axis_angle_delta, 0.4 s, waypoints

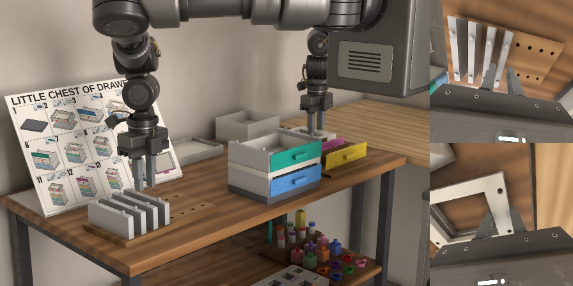R 548 -419 819, 0 0 -100, -9 -100 0, 34. L 458 386 875, 0 0 -100, 0 -100 0, 24. Camera -587 1286 1361, 65 -71 -28, -74 -68 0

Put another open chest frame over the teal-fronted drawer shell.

right position: -2.7 5.4 7.0; rotation: 0.68 0.67 0.28 0.1; gripper: 2.4
left position: 0.0 0.0 0.0
